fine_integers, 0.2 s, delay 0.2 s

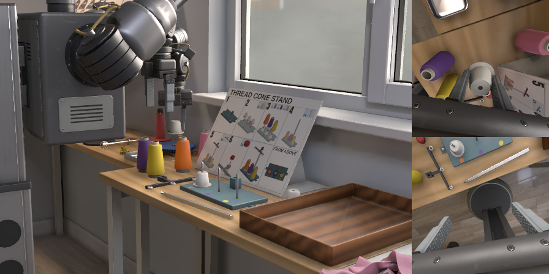R 313 46 270, 0 0 -100, 0 -100 0, 110. L 520 371 143, 1 -1 -100, 93 -38 1, 38. Base. Camera -324 -1345 482, 48 86 -19, 87 -49 1
31285,4649,27032,31413,16,5,11000,52021,37127,14317,26014,17474,34,3772,0,0,0

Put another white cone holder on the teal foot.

31305,4611,27018,31419,17,9,11000,51133,27927,17883,26044,17477,-15,2779,7,0,0
